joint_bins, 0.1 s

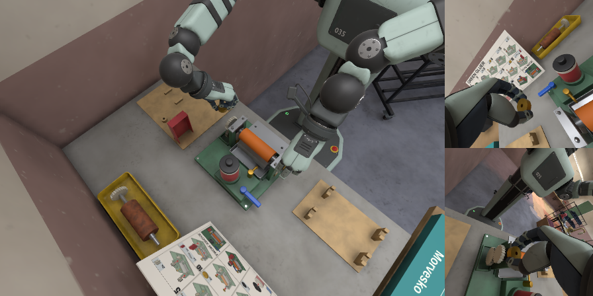R joints 115 9 25 50 -24 -98 -114, 535 -127 191, 1 0 -100, -86 50 -1, 19, tips 13 23 104, 20 54 105, 6 56 105, -8 36 47. L joints 145 8 34 103 41 -7 8, 558 120 217, 1 -1 -100, -98 -18 0, 19, tips 13 -21 104, 20 -52 105, 6 -53 106, -8 -36 47. Torso joints 694. Base. Camera 779 166 715, -26 -34 -90, -72 69 -5

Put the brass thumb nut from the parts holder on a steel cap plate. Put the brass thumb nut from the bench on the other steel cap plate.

119 117 131 111 128 117 120 13 128 128 128 128 128 128 128 128 128 128 128 128 122 116 132 124 141 123 154 15 128 128 128 128 128 128 128 128 128 128 128 128 128 128 128 128
